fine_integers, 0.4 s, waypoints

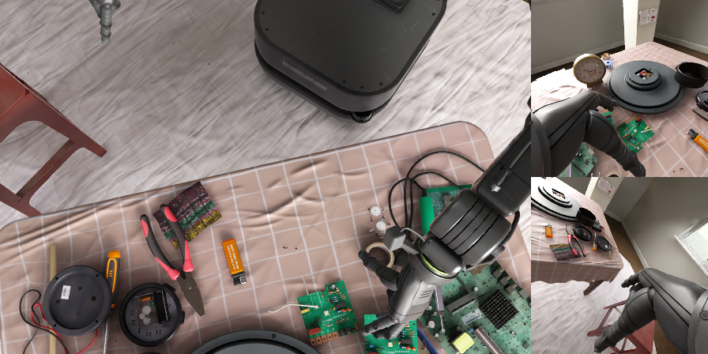R 545 -162 218, 0 0 -100, 100 0 0, 61, tips 13 -11 103, 13 89 104, 5 37 63, -9 34 55, -18 32 50. L 683 366 151, 17 -51 -85, -77 -61 21, 81, tips 13 15 101, 19 -94 102, 3 -95 104, -8 -34 56, -18 -33 50. Camera 782 263 925, -20 -14 -97, -56 83 -1
54514,-16163,21758,22221,22200,-51,6077,1270,-1062,10321,1290,8877,10391,487,3673,6277,-862,3377,5547,-1838,3248,5019,68303,36568,15095,24421,-10996,5247,8060,1267,1465,10140,1874,-9432,10208,336,-9536,10429,-837,-3385,5575,-1769,-3319,5031

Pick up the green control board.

54460,-16172,21781,22221,22211,-30,6102,1252,-1034,10329,1352,8899,10426,480,3643,6321,-865,3389,5595,-1812,3233,5041,71228,33954,17023,27253,-11722,1337,8060,1266,1462,10121,1886,-9591,10031,331,-9551,10425,-845,-3390,5550,-1778,-3267,5039
